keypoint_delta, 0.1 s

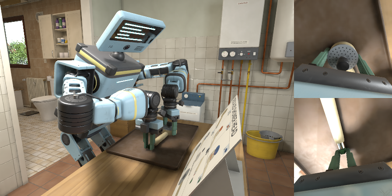R 9 371 728, 0 100 0, 84 0 -54, 20. L 119 368 905, 1 100 0, 40 0 -92, 79. Base. Camera 1197, 0 21 98, 100 0 0

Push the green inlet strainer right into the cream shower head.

R505500508517500492485500513 L495500492496500509504500491 B500500500
